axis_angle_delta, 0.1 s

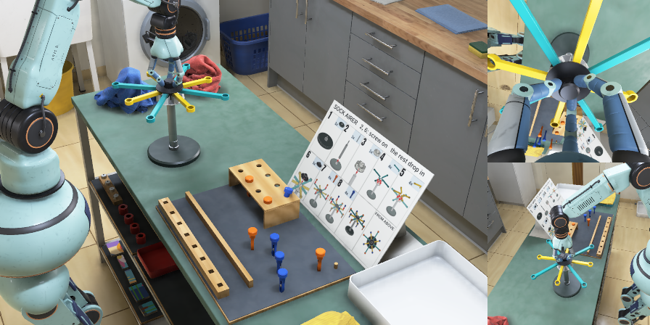R 447 206 260, 0 0 -100, 99 -16 0, 26, tips 0 -21 145, 21 6 146, -15 15 146. Base. Camera -159 -1459 1158, 38 73 -56, 89 -46 0

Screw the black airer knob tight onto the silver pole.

rotation: 0.00 0.00 1.00 11.0; gripper: 1.1; thumb: 0.0 2.9 -1.9; index: -4.1 -1.3 -3.0; middle: 3.1 -2.7 -2.8
base: 0.0 0.0 0.0
